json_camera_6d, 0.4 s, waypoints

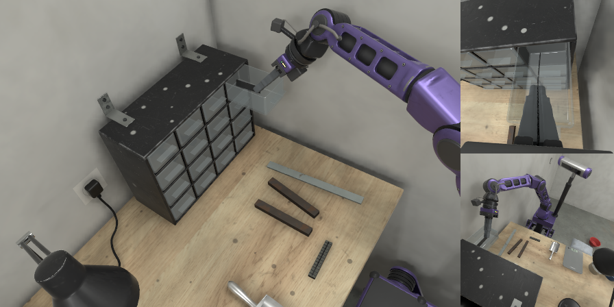R 75 -169 957, -54 38 75, 61 -44 66, 0. Camera 902, -12 -64 -76
{"arm": {"position": [0.075, -0.169, 0.957], "rotation": [-0.583, -0.813, -0.010, 0.608, -0.443, 0.659], "gripper": 0.000}}

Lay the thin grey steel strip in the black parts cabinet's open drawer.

{"arm": {"position": [0.062, -0.161, 0.987], "rotation": [-0.588, -0.809, -0.005, 0.609, -0.446, 0.656], "gripper": 0.000}}
